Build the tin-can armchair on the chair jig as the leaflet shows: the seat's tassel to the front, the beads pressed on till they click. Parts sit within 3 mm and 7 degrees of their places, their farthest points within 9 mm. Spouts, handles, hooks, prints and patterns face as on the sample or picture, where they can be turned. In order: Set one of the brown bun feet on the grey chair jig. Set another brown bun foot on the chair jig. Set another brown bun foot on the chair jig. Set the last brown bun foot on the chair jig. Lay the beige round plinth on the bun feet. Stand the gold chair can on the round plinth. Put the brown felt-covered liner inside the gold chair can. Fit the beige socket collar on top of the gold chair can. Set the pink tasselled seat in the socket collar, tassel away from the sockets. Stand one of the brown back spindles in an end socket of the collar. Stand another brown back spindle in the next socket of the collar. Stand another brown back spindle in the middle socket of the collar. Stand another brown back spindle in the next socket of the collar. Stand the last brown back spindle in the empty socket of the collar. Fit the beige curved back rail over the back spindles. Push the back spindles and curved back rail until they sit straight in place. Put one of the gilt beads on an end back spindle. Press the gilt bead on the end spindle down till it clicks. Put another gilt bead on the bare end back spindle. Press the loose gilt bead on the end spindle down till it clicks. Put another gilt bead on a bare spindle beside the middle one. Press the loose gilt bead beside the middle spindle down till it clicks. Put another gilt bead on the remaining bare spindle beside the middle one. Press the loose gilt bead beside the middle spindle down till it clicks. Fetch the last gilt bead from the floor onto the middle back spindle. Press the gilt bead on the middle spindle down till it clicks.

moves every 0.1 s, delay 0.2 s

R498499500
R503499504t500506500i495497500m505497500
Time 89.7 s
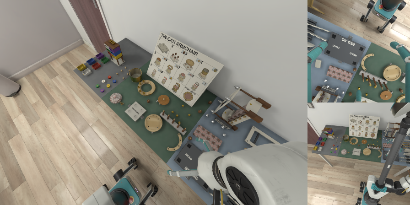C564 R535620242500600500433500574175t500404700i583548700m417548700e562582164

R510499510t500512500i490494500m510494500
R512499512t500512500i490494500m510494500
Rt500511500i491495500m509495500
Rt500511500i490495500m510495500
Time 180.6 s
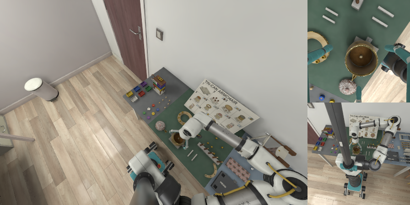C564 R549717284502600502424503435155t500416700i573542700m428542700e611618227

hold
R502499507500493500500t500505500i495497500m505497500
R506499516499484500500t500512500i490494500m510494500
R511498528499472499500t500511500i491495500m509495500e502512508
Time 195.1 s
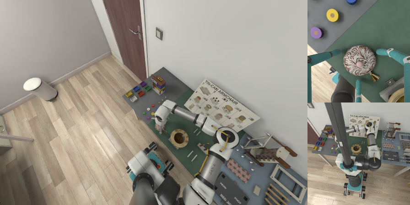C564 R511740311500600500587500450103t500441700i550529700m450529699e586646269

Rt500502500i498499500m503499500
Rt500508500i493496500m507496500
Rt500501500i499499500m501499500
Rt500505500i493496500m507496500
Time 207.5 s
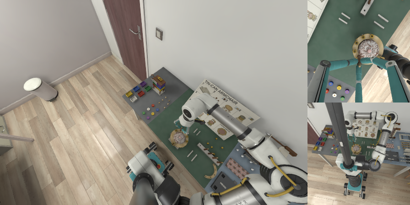C564 R544690294505600495427500432007t500492699i509506699m490506699e603609233

R497512501
hold
hold
R498499500
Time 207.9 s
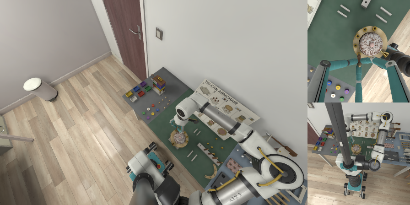C564 R540696296505600494427499432007t500492699i509506699m490506699e600611239

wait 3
R500500501
R500502501499500500500
R500503501
hold
R499502500
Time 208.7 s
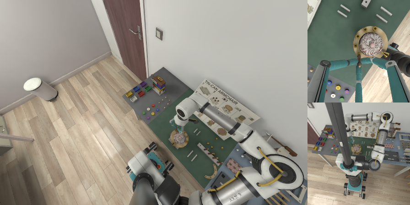C564 R541697297505600494427499432007t500492699i509506699m490506699e600611240

hold
R499502500
R499502500
R499502500
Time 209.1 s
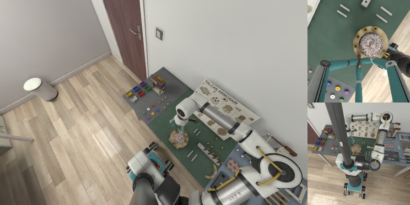C564 R541698297504600493427498432007t500492699i509506699m490506699e600612240

R498502500
hold
R498501500m509498497
hold
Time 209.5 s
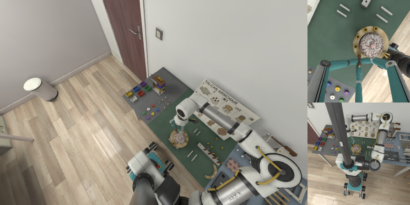C564 R541698297504600493427498432007t500492699i509506699m490506699e600612240

hold
R500500498502500502500
R501499497504500503500
R503499495506500504500
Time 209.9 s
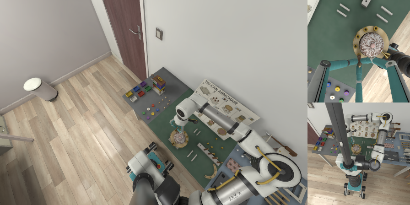C564 R541699297504600493427498432007t500492699i509506699m491506699e600613240

R502499495505500504500t500503499i493497498m506497498
R501499497504500503500t500501499i498499499m502499499
Rt500499500i501500500m499500500
Rt500499500i501501500m499501500
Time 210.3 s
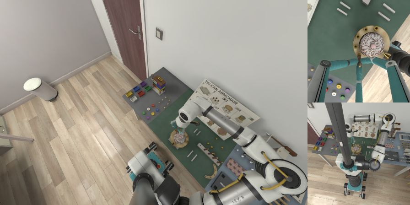C564 R541699296500600499427499432007t500492699i509506699m491506699e604614235

Rt500498500i501501500m499501500
Rt500497500i502501500m498501500
Rt500493500i505503500m495503500
Rt500493501m496502500
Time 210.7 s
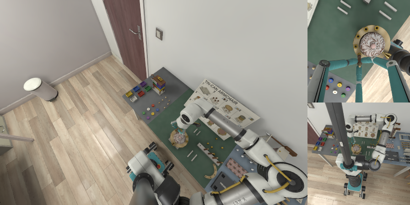C564 R542699295499600500427499432011t500490699i511507700m489507699e605614234

hold
Ri501500500m499500500
Rt500499500
hold
hold
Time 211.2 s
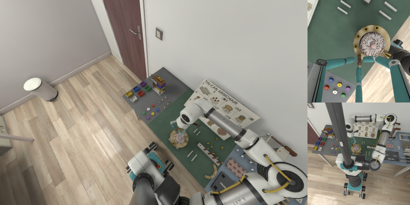C564 R541699295499600500427499432023t500482700i516509700m484509699e605615234

R498491500
R500483500t500499500i501501500m499500500
R506475500
R516475498t500499500
R532487496
R548504493
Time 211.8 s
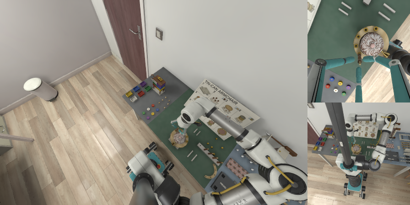C564 R542694295499600500427500432025t500481700i517510700m484509699e605613232

R557517489e524518461
R560522484e523520458
R558522479e522521454
R555523474500500499500
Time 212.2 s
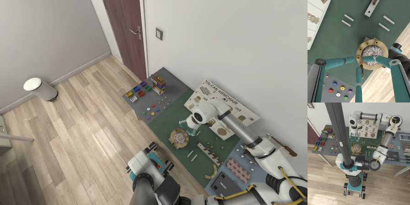C564 R557693293498600500427499432026t500481700i517510700m483509699e611616222

R553524469
R550523465
R546523460
R542522457499500498500
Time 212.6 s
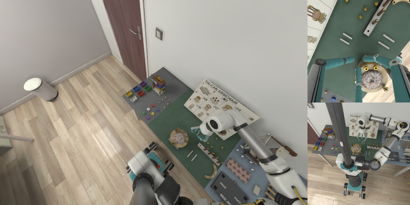C564 R577702285499600501427499432026t500481700i517510700m483509699e618624205

R536523457e503519447
R529522461e501517450
R519520472e500516465
R510517484e500511480
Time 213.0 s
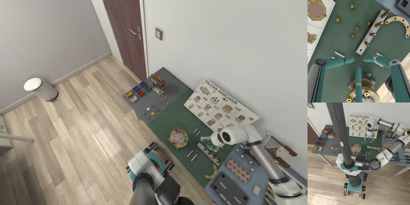C564 R594711269500600500427500432026t500481700i517510700m483509699e620633182

R504511494
hold
hold
hold
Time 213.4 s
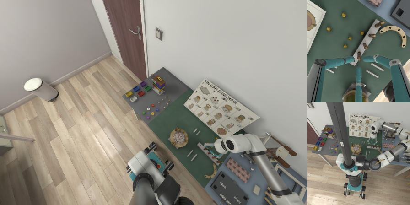C564 R598717264500600500427500432026t500481700i517510700m483509699e620636178

hold
hold
hold
R498498501
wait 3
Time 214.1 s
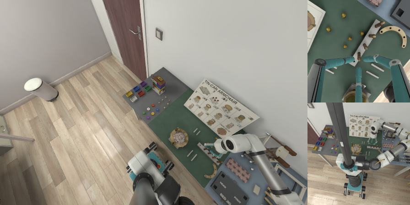C564 R599718264500600500427500432026t500481700i517510700m483509699e621636178

R498505500
R498511499
R498517499
R498519500
R498517500
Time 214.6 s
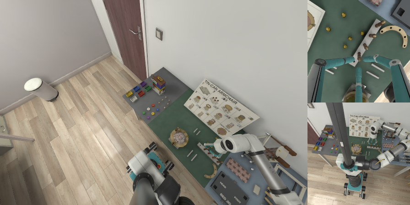C564 R599719264500600500427500432026t500481700i517510700m483509699e621637179

R498513500
R498507500
hold
hold
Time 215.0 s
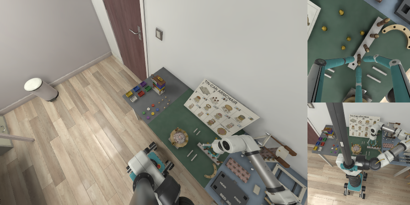C564 R598726263500600500427500432026t500481700i517510700m483509699e621639179

Rt500503500i497498500m502499500
Rt500509500i493496500m507496500
Rt500502499i497498499m503499499
Rt500506498i492495497m509495497
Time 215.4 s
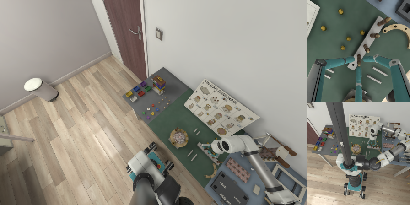C564 R598726264500600500427500432023t500482700i516509700m484509699e622640179

Rt500504500i497498500m503499500
Rt500503501m502499501
Rt500498500i501500500m499500500
Rt500502498i494497497m506496497
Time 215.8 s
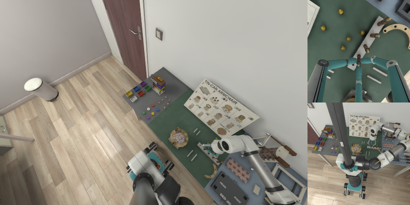C564 R598726264500600500427500432010t500489699i510506699m491506699e622640179

Rt500504498i493496497
Rt500505499m507496498
Rt500505499m506497498
hold
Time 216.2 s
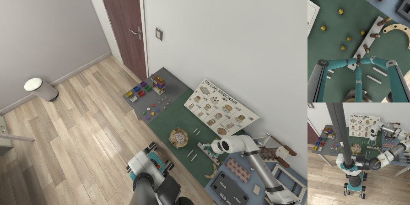C564 R598726264500600500427500432008t500488698i509505698m491505698e621640179

hold
R499492500
R498484502
R494473509500502500500
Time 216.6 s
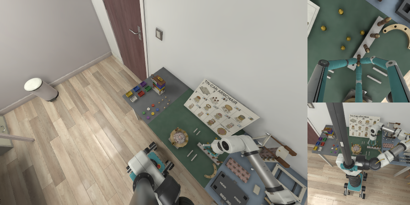C564 R598726263500600500427500432008t500489699i509505698m492505698e621640179

R488466519500504500500
R480465532500506500500e498479534
R473469542499506501500e497477547
R466472545499507501500
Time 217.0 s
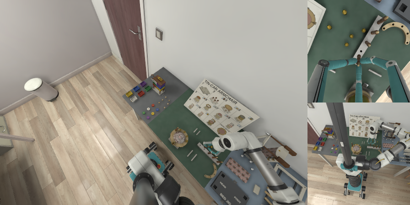C564 R596717268500600500425500434008t500489699i509505698m492505698e621637182

R462473544499507500500
R458472540500507500500
R454472536500507500500
R451472531500507501500
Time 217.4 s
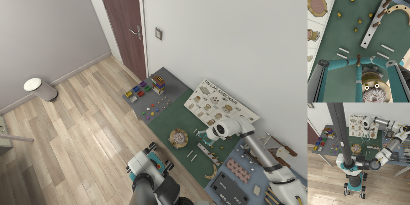C564 R584707282499600498420499440008t500489699i509505698m492505698e619627199

R449473526499507501500e482478540
R446473520499507501500
R445475515499507500500
R448485510500506500500
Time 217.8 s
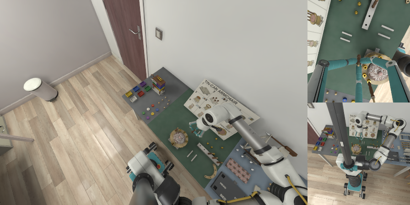C564 R568698293499600498415498447008t500489699i509505698m492505698e614620216

R456495507500505500500
R472505504500504501500
R486510502
R496509500
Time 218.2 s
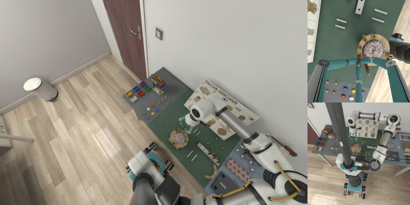C564 R552693296499600497411498454008t500489699i509505698m492505698e607613228

hold
hold
hold
R498500500500500498500
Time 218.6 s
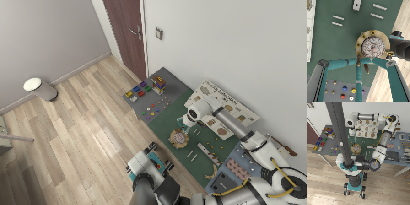C564 R550696296498600497411497455008t500489699i509505698m492505698e607614230

R497502499501500497500
R497502499
R497502499
R498502500
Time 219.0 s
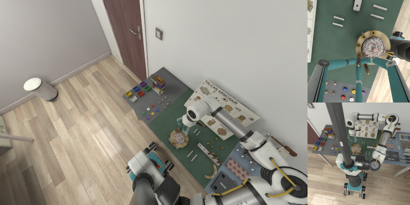C564 R550697296500600498411499455008t500489699i509505698m492505698e606614230

hold
R498502500
hold
R499502500
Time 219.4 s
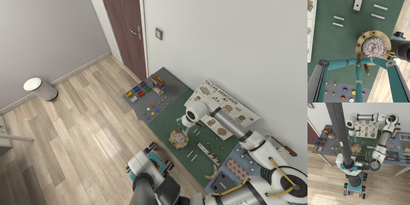C564 R550697296500600498411499455008t500489699i509505698m492505698e606614230

R499502500
hold
hold
hold
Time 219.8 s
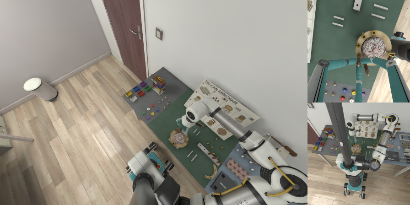C564 R550698296500600498411499455008t500489699i509505698m492505698e606614231

R498499499502500499500
R497499498504499499500t500503499i495498498m504498499
Rt500501500i498499500m501499500
R497499498502500499500t500499500i501500500m499500500
Ri502501500m499501500
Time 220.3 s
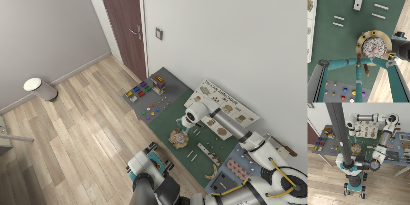C564 R550698296501600500411501455008t500489699i509505698m492505698e606614230

Rt500498500i502501500m499501500
R499499500t500497500i502501500m498501500
Rt500496500i503502500m497502500
Rt500496500i504502500m496502500
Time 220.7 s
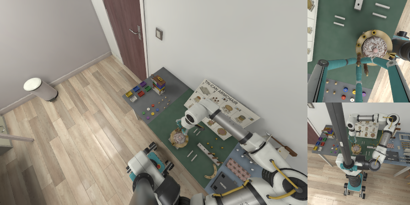C564 R549698296502600502411502455011t500487699i511506699m490506699e606613229

Ri503502501m496502501
Ri502501501
hold
Ri501501500
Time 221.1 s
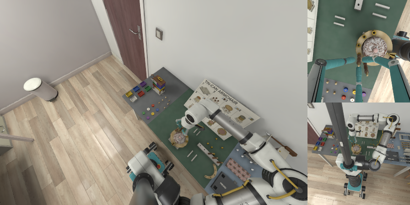C564 R549698296502600502411502455020t500483699i514508699m486508699e606613229

Rt500499501
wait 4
R498500500
hold
hold
R499492500
R499485500
R503475499
R509473497t500499500i501500500m498501500
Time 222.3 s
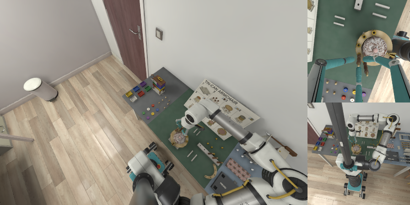C564 R549698296502600502411502455023t500481700i516509699m485509699e606613229

R526484494
R541499489
R552513485e523518460
R554518481499500500500e521520460
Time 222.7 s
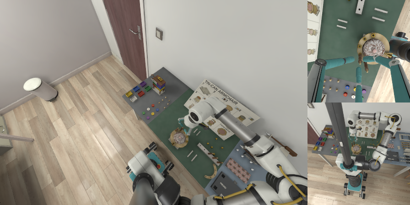C564 R553690295502600502411503455025t500481700i517509699m484509700e608611224

R552520477499500500500e520521457
R550520474e518522455
R549521470e516523452
R546521467500500500500e512522451
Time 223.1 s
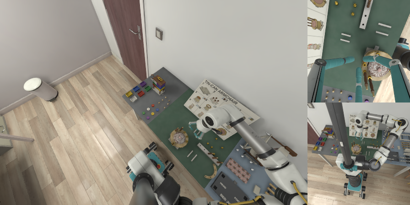C564 R574697288501600501411501455026t500480700i517509699m483510700e616620207

R543521463499500500500
R540520460
R537520457
R533520455
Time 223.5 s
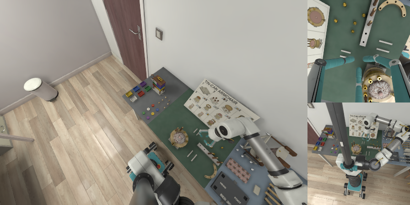C564 R588704278500600501411501455026t500480700i517509699m483510700e619625194

R528520457499500500500
R522520463
R514518475
R507515486
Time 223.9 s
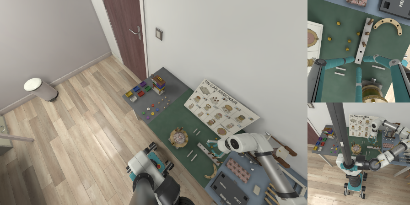C564 R601711262500600501411501455026t500480700i517509699m483510700e619634175

R501509495e499504492
R499504499e499499497
Re499498499
hold
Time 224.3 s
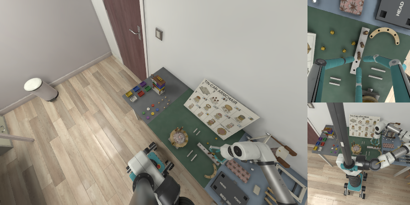C564 R605717256500600500411500455026t500480700i517509699m483510700e618638168

hold
hold
R498504500
R498510500
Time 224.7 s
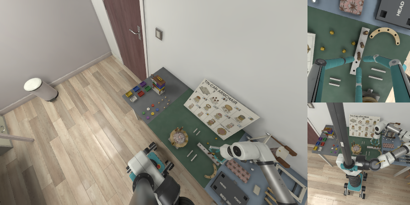C564 R605717256500600500411500455026t500480700i517509699m483510700e618637169

R498517500
R498519500
R498517500
R498513500
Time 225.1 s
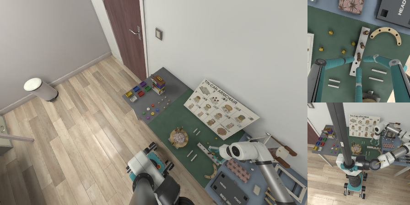C564 R605720256500600500411500455026t500480700i517509699m483510700e619638169

R498507500
hold
hold
Rt500504500i498499500m502499500
